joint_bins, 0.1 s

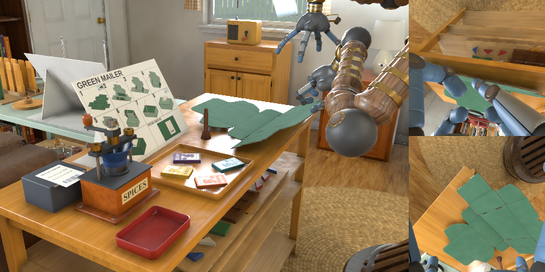R joints 59 80 -86 121 83 -98 -29, 583 -264 247, 0 0 -100, 0 100 0, 195, tips 0 -137 159, 138 0 162, 0 138 161, -138 0 162. L joints 57 45 -109 142 25 -97 32, 473 27 126, 41 -24 -88, -60 65 -46, 15, tips 0 0 179, 34 0 132, 0 -34 132, -34 0 132. Torso joints 353. Base. Camera 165 1340 537, 46 -81 -37, -87 -50 0

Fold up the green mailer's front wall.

125 127 127 130 126 128 133 255 128 128 128 128 128 128 128 128 128 128 128 128 134 128 114 126 120 135 130 20 128 128 128 128 128 128 128 128 128 128 128 128 128 128 128 128
